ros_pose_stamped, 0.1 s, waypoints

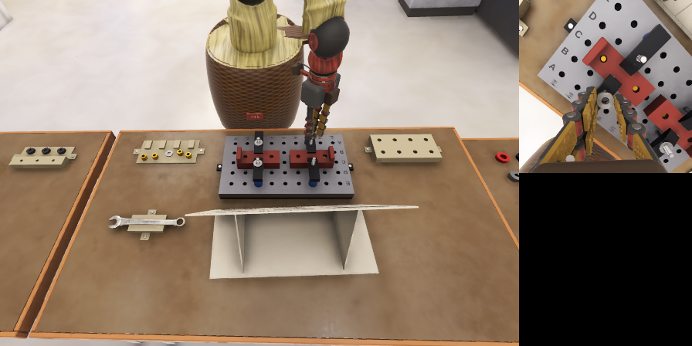R 387 183 128, 0 0 -100, 71 -71 0, 24. Base. Camera 958 61 709, -59 -4 -81, -2 100 -4
pose: {position: {x: 0.3866, y: 0.1827, z: 0.1275}, orientation: {x: -0.924, y: -0.383, z: 0.001, w: 0.001}}
gripper: {position: 0.0238}
base: {forward: 0.0000, left: 0.0000, turn_left: 0.000}

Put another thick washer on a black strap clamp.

pose: {position: {x: 0.3849, y: 0.1817, z: 0.1219}, orientation: {x: -0.924, y: -0.383, z: -0.002, w: 0.000}}
gripper: {position: 0.0200}
base: {forward: -0.0001, left: -0.0006, turn_left: -0.001}
